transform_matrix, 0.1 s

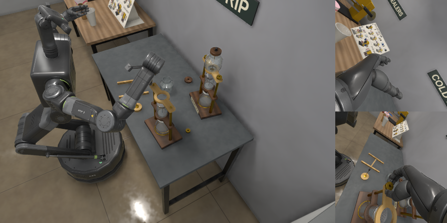R 503 -236 357, 0 0 -100, 6 100 0, 20, tips 15 28 125, 24 64 125, 6 63 125, -10 42 56, -22 42 51. L 199 491 368, 95 -30 12, -31 -95 7, 96, tips 15 12 123, 21 -106 124, 4 -106 125, -13 -107 122, -28 -104 102. Base. Camera 402 -1025 1138, 14 59 -79, 97 -23 0
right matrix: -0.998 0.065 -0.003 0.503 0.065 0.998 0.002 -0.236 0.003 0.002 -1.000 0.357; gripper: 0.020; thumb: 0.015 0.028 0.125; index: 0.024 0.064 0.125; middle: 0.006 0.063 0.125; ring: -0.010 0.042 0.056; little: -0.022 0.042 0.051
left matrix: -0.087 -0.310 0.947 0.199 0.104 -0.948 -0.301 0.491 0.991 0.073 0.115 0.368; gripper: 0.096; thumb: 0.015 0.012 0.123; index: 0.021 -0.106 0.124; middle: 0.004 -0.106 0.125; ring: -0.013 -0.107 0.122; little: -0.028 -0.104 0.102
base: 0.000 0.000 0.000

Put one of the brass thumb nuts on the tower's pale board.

right matrix: -1.000 -0.005 -0.004 0.523 -0.005 1.000 0.001 -0.230 0.004 0.001 -1.000 0.352; gripper: 0.005; thumb: 0.016 0.040 0.122; index: 0.022 0.057 0.123; middle: 0.006 0.058 0.124; ring: -0.010 0.041 0.057; little: -0.021 0.041 0.052
left matrix: -0.089 -0.311 0.946 0.200 0.104 -0.948 -0.302 0.491 0.991 0.071 0.117 0.368
